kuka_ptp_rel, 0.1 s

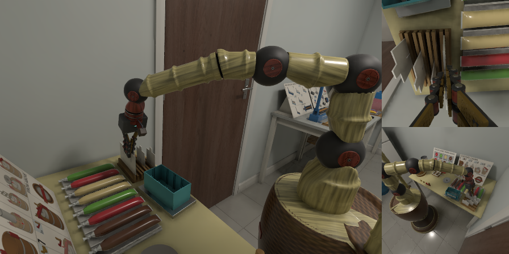R joints -1 6 72 34 -15 56 49, 752 -45 115, 23 -21 -95, 65 76 -1, 2. Torso joints 93. Base. Camera 392 662 540, 15 -92 -37, -98 -19 7

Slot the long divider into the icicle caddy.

PTP_REL {A1 -0.02, A2 -0.78, A3 -1.17, A4 -0.67, A5 0.37, A6 2.55, A7 -0.73}
GRIP(0.0)
SET_torso({t1 -4.2})
